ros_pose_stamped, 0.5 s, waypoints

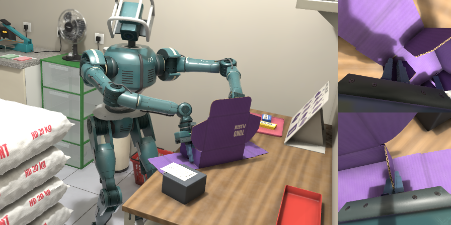R 608 29 861, 49 -1 -87, -1 -100 0, 3. L 548 257 871, 11 -24 -96, 54 -80 26, 13. Base. Camera 1725 -811 1569, -79 50 -34, 51 86 8
right_pose: {position: {x: 0.6080, y: 0.0292, z: 0.8610}, orientation: {x: 0.967, y: -0.003, z: 0.255, w: 0.003}}
right_gripper: {position: 0.0027}
left_pose: {position: {x: 0.5481, y: 0.2569, z: 0.8705}, orientation: {x: 0.949, y: 0.285, z: 0.017, w: 0.133}}
left_gripper: {position: 0.0130}
base: {forward: 0.0000, left: 0.0000, turn_left: 0.000}

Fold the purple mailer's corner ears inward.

right_pose: {position: {x: 0.6076, y: 0.0300, z: 0.8571}, orientation: {x: 0.966, y: 0.002, z: 0.257, w: 0.001}}
right_gripper: {position: 0.0000}
left_pose: {position: {x: 0.5284, y: 0.2198, z: 0.8686}, orientation: {x: 0.956, y: 0.257, z: -0.078, w: 0.116}}
left_gripper: {position: 0.0133}
base: {forward: 0.0001, left: 0.0000, turn_left: 0.000}
